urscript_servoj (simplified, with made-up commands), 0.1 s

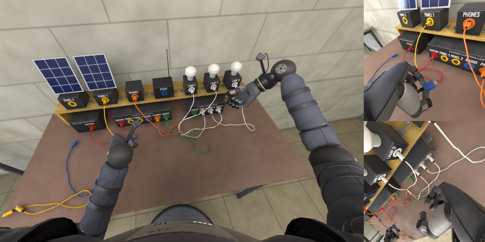R joints 44 37 -26 83 86 -95 97, 565 -182 231, -17 95 -26, 28 -20 -94, 7, tips 18 31 106, 18 63 108, 6 44 74, -10 41 66, -21 39 59. L joints -9 11 -16 132 -25 -91 83, 429 228 97, 37 -20 -91, -47 -88 0, 5, tips 18 -32 107, 18 -59 109, 7 -45 62, -10 -42 56, -22 -41 51. Torso joints 773. Base. Head 0 53. Camera 125 -1 656, 61 0 -80, 0 -100 0
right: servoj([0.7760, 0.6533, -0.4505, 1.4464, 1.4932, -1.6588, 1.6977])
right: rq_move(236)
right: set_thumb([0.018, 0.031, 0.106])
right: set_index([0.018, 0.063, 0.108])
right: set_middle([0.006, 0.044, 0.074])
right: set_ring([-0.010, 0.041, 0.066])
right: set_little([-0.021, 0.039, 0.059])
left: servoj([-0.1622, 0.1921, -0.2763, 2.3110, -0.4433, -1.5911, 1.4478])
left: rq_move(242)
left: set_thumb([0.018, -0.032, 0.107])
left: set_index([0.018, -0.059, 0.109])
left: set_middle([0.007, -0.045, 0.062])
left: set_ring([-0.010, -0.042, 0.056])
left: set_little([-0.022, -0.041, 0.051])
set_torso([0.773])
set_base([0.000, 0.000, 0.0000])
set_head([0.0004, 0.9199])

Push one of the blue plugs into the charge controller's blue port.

right: servoj([0.7755, 0.6543, -0.4493, 1.4447, 1.4950, -1.6593, 1.6950])
right: set_middle([0.006, 0.044, 0.075])
left: servoj([-0.0275, 0.1156, -0.4360, 2.1711, -0.6022, -1.7223, 1.6201])
left: rq_move(255)
left: set_thumb([0.020, -0.055, 0.093])
left: set_index([0.023, -0.037, 0.093])
left: set_little([-0.021, -0.041, 0.051])
set_base([0.000, 0.000, -0.0001])
